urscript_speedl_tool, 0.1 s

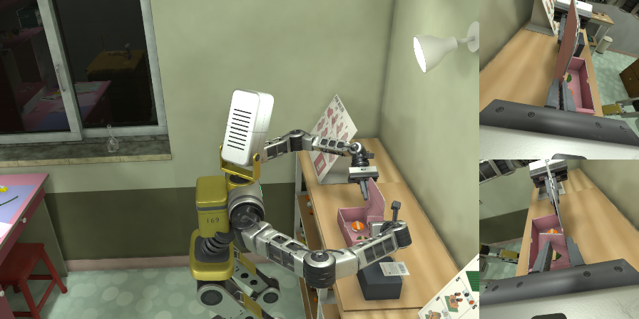R 442 985 1223, 0 47 88, 100 -2 1, 29. L 443 985 1387, 2 47 -88, -100 1 -2, 4. Base. Camera 1121, -2 50 87, 100 4 0

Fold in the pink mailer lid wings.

speedl(in_tool([0.023, 0.006, 0.042, 0.00, 0.00, 0.00]), a=5) # right
rq_move(225) # right
speedl(in_tool([0.000, 0.000, 0.000, 0.00, 0.00, 0.00]), a=5) # left
rq_move(254) # left
set_base([0.000, 0.000, 0.00])
